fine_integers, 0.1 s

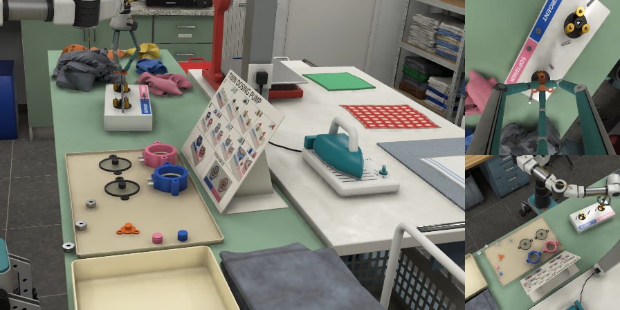R 608 131 151, -1 0 -100, -97 22 1, 13, tips 0 -13 199, 11 5 200, -11 6 199. Base. Camera 61 -1924 752, 41 82 -40, 91 -42 7
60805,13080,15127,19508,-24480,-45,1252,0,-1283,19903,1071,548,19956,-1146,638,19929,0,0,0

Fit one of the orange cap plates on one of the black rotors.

61191,14225,12248,19248,-24813,-22,0,0,-980,19753,428,230,19729,-596,373,19712,2,1,4
